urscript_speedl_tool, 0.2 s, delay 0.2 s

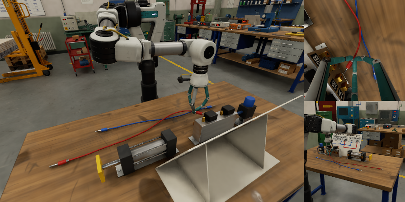R 196 435 591, 0 100 0, 50 0 86, 0, tips 0 -12 198, 2 2 199, -3 3 195. Base. Camera 496, -2 53 85, 100 4 0

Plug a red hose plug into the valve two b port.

speedl(in_tool([0.053, -0.056, -0.008, 0.00, 0.02, 0.89]), a=5)
rq_move(188)
set_thumb([0.000, 0.000, 0.000])
set_index([0.000, 0.000, 0.000])
set_middle([0.000, 0.000, 0.000])
set_base([0.000, 0.000, 0.00])
